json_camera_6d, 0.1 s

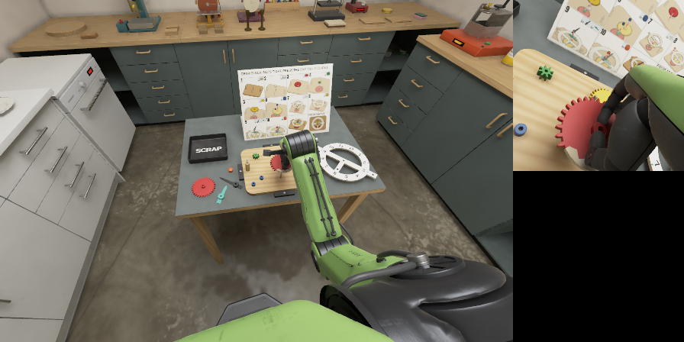R 99 -30 728, 0 61 79, 5 -79 61, 4, tips 18 33 106, 18 60 109, 7 45 63, -10 42 56. Base. Camera 669, 0 -61 -79
{"arm": {"position": [0.099, -0.030, 0.728], "rotation": [-0.999, -0.041, 0.029, 0.050, -0.790, 0.611], "gripper": 0.004, "thumb": [0.018, 0.033, 0.106], "index": [0.018, 0.060, 0.109], "middle": [0.007, 0.045, 0.063], "ring": [-0.010, 0.042, 0.056]}, "base": [0.000, 0.000, 0.000]}

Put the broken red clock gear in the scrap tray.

{"arm": {"position": [0.099, -0.031, 0.727], "rotation": [-0.999, -0.040, 0.027, 0.048, -0.789, 0.613], "gripper": 0.000, "thumb": [0.018, 0.040, 0.103], "index": [0.020, 0.051, 0.104], "middle": [0.007, 0.044, 0.064], "ring": [-0.010, 0.043, 0.056]}, "base": [0.000, 0.000, 0.000]}
